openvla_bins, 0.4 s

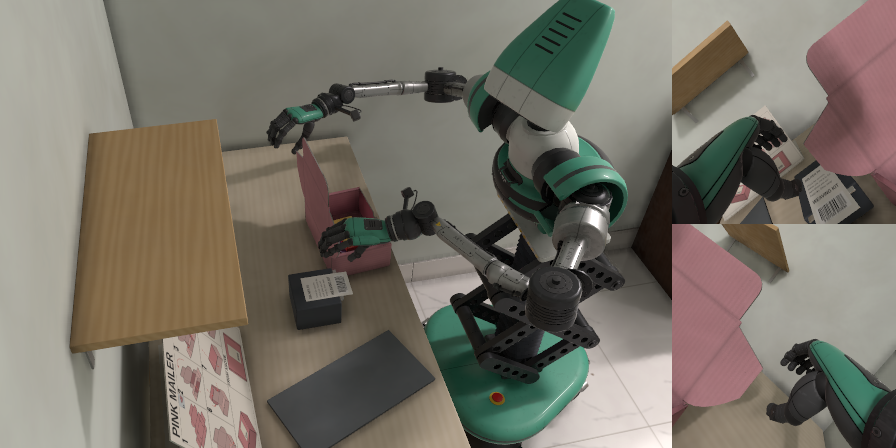R -137 -212 1848, -51 83 23, -61 -16 -78, 61, tips 14 9 124, 21 85 125, 4 85 125, -13 85 121, -27 87 110. L 5 62 1549, -54 63 56, 84 37 40, 61, tips 15 -9 124, 21 -85 125, 4 -84 125, -13 -85 121, -27 -88 109. Base. Camera 1285, 0 -74 -67

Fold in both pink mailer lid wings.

109 142 113 129 129 126 161 128 128 128 128 128 128 128 128 128 128 128 128 128 128 128 94 126 131 125 123 146 161 128 128 128 128 128 128 128 128 128 128 128 128 128 128 128 128 128 128
